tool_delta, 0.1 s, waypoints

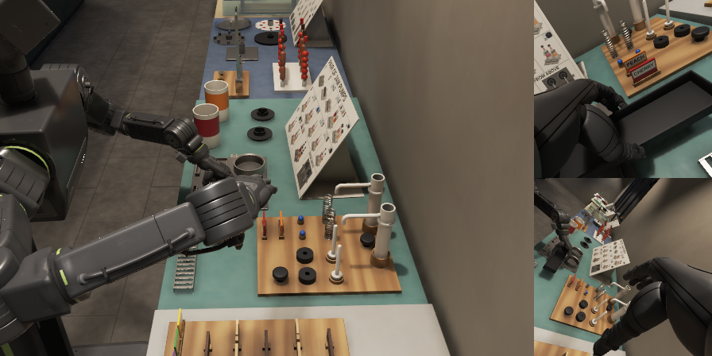R -37 547 656, 8 94 33, 23 -34 91, 81, tips 13 -10 103, 18 89 104, 3 90 105, -11 90 102, -24 88 86. L -136 885 1145, 1 95 -31, -100 0 -2, 50, tips 13 -7 105, 20 -70 105, 5 -70 105, -8 -35 48, -18 -34 44. Base. Camera 957, 0 58 81, 100 1 0

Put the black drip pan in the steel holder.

R500500500500499500500t500500500i500500500m500500500r500500500l500500500 L375513465500501501486t502470494i499516498m500516497r500500500l500500500
